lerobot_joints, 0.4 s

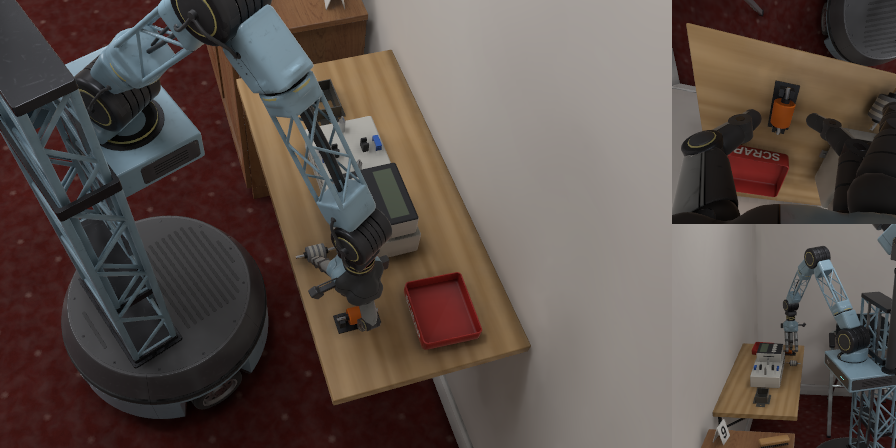R joints 69 35 -5 112 5 33 -156, 236 -584 872, 0 -1 -100, 20 98 0, 62, tips 0 -44 176, 30 124 157, 0 42 178, -30 124 157. Torso joints 484. Camera -233 -1074 2230, 35 42 -84, 80 -60 3
{"j1.pos": 69.3, "j2.pos": 34.7, "j3.pos": -4.9, "j4.pos": 112.0, "j5.pos": 5.1, "j6.pos": 33.2, "j7.pos": -156.0, "grip.pos": 41, "thumb_x.pos": 0.0, "thumb_y.pos": -43.6, "thumb_z.pos": 175.9, "index_x.pos": 30.3, "index_y.pos": 124.3, "index_z.pos": 157.1, "middle_x.pos": 0.0, "middle_y.pos": 41.6, "middle_z.pos": 178.0, "ring_x.pos": -30.3, "ring_y.pos": 124.3, "ring_z.pos": 157.1, "t1.pos": 483.6}

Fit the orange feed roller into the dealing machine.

{"j1.pos": 71.4, "j2.pos": 37.5, "j3.pos": -2.4, "j4.pos": 112.0, "j5.pos": 2.9, "j6.pos": 30.2, "j7.pos": -154.3, "grip.pos": 26, "thumb_x.pos": 0.0, "thumb_y.pos": -31.5, "thumb_z.pos": 176.0, "index_x.pos": 30.3, "index_y.pos": 124.2, "index_z.pos": 157.3, "middle_x.pos": 0.0, "middle_y.pos": 29.5, "middle_z.pos": 178.0, "ring_x.pos": -30.3, "ring_y.pos": 124.2, "ring_z.pos": 157.3, "t1.pos": 484.2}
